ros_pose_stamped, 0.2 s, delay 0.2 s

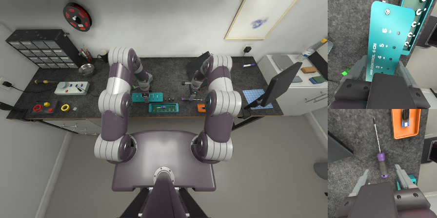R 508 -222 84, 0 5 -100, -100 0 0, 71. L 480 135 104, 0 1 -100, -100 -2 0, 83. Base. Head 0 64. Camera 6 0 855, 43 0 -90, 0 -100 0
right_pose: {position: {x: 0.5075, y: -0.2215, z: 0.0840}, orientation: {x: -0.707, y: 0.706, z: 0.015, w: 0.019}}
right_gripper: {position: 0.0709}
left_pose: {position: {x: 0.4798, y: 0.1349, z: 0.1044}, orientation: {x: -0.712, y: 0.702, z: 0.003, w: 0.006}}
left_gripper: {position: 0.0831}
base: {forward: 0.0000, left: 0.0000, turn_left: 0.000}
head: {pan: 0.000, tilt: 1.119}

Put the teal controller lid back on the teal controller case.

right_pose: {position: {x: 0.5076, y: -0.2219, z: 0.0838}, orientation: {x: -0.707, y: 0.706, z: 0.015, w: 0.019}}
left_pose: {position: {x: 0.4820, y: 0.0458, z: 0.0950}, orientation: {x: -0.712, y: 0.702, z: 0.000, w: 0.003}}
left_gripper: {position: 0.0731}
base: {forward: -0.0001, left: -0.0001, turn_left: 0.000}
